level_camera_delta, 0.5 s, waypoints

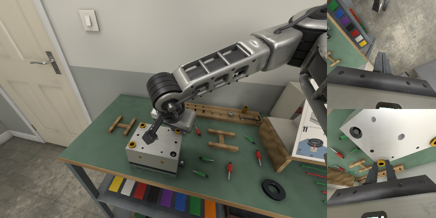R 49 316 317, 23 89 40, -88 1 48, 22. L -347 221 96, 0 100 0, -85 0 -53, 0. Base. Head -21 36. Camera 445, 0 59 80, 100 0 0

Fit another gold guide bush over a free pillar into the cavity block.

R500502500500500500516 L500500500500500500505 B500500500
